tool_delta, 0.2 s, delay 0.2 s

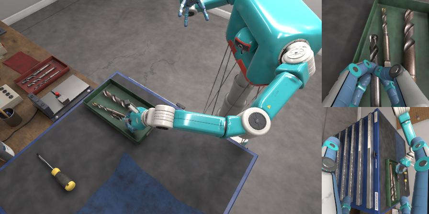R 150 562 887, 10 47 -88, -91 -31 -27, 126, tips 0 -73 123, 72 0 123, 0 72 123, -72 0 123. L -135 721 436, -68 65 36, -13 -58 80, 5, tips 0 1 119, 6 0 122, 0 -17 121, -16 0 122. Camera 773, 0 82 57, 100 0 0

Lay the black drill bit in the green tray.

R500500500500500500500 L495493507500500500495t500471468i459500444m500543454r543500452
